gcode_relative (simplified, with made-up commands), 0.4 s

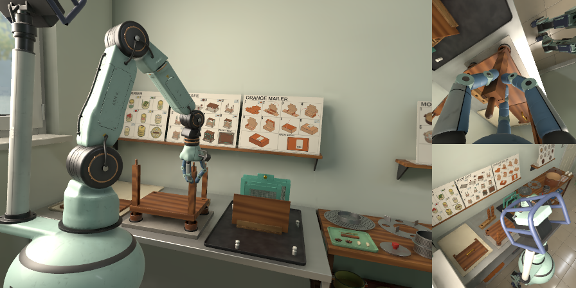R 339 -170 238, 10 0 -100, -50 87 -5, 13, tips 0 -19 146, 2 1 145, -19 11 146. Base. Camera -630 -510 533, 96 24 -14, 25 -97 5

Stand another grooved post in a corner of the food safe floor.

G91 G1 X0.0 Y0.0 Z0.0 A0.0 B0.0 C0.0 S20.7
M100 (thumb) 0.0 -22.9 9.2
M100 (index) 12.5 7.3 5.4
M100 (middle) -23.6 21.0 14.4
